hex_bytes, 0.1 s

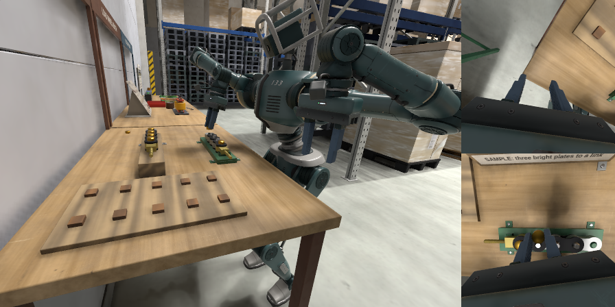R -82 184 864, -23 96 -14, -53 0 85, 25. L 197 143 430, 0 100 1, -62 -1 78, 48. Base. Camera 307, 1 33 94, 100 -4 0

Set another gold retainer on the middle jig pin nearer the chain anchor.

7527CB8377FE80080EFFD8008008008008008008FC800800800
